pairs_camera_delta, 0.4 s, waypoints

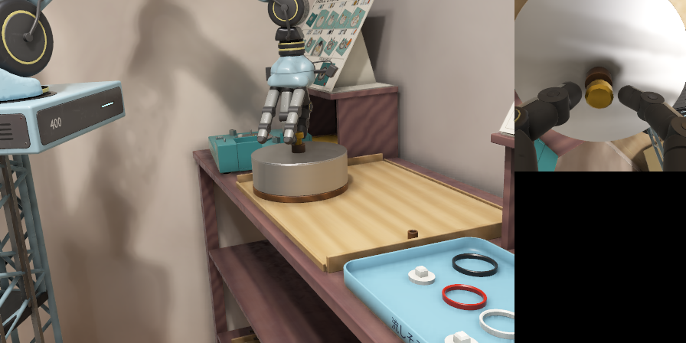R 91 -91 1300, 8 96 26, -42 27 -87, 37, tips 0 -31 176, 30 125 157, 0 29 178, -30 125 157. Camera 402, -7 -96 -26

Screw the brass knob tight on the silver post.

position x=+1 y=+0 z=+0 rotation rx=-1.8 ry=-21.5 rz=-5.8 grip=-26 thumb thumb_x=+0 thumb_y=+9 thumb_z=-1 index index_x=+0 index_y=-4 index_z=+4 middle middle_x=+0 middle_y=-13 middle_z=-3 ring ring_x=+0 ring_y=-4 ring_z=+4
